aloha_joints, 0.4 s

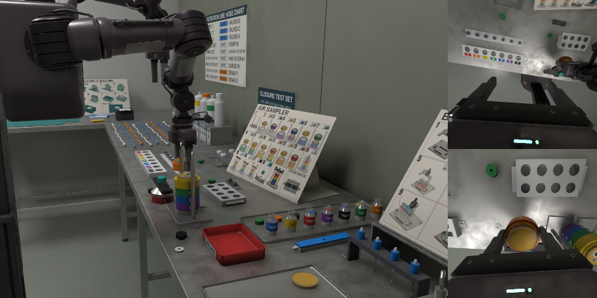R joints 97 1 -115 86 -66 8 -8, 442 45 108, 0 0 -100, 7 -100 0, 71. L joints -22 138 34 113 -72 41 144, 435 271 366, 0 0 -100, 0 -100 0, 110. Torso joints 838. Base. Camera 22 -1150 454, 42 88 -23, 90 -43 1
[-0.382, 2.409, 0.602, 1.976, -1.260, 0.707, 2.508, 1.00, 1.691, 0.017, -2.005, 1.507, -1.145, 0.142, -0.144, 0.65, 0.838, 0.000, 0.000, 0.000]

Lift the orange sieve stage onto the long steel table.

[-0.382, 2.409, 0.603, 1.977, -1.260, 0.708, 2.510, 1.00, 1.524, -0.082, -2.068, 1.306, -1.079, 0.071, -0.072, 0.56, 0.838, 0.000, 0.000, 0.000]
